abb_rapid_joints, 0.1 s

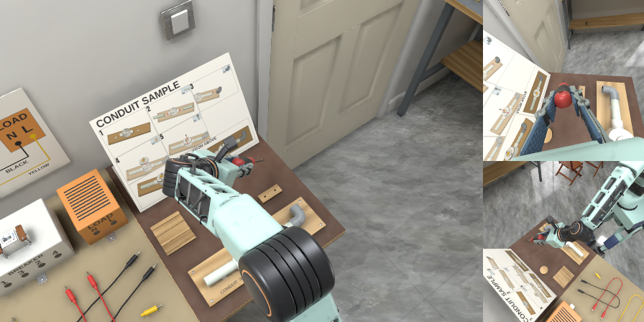R joints -16 37 6 90 -60 51 -75, 671 50 190, 47 -50 -73, -72 -70 1, 31. Torso joints 332. Camera 109 147 1082, 54 -10 -84, -21 -98 -2
MoveAbsJ [-16.4,36.6,5.6,90.3,-59.7,51.2,-75.2], vmax, fine, tool0;
g_MoveTo 31.1;
Set_torso [332.1];

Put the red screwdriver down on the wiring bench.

MoveAbsJ [-23.9,43.5,-2.5,92.9,-76.2,47.3,-57.3], vmax, fine, tool0;
g_MoveTo 26.9;
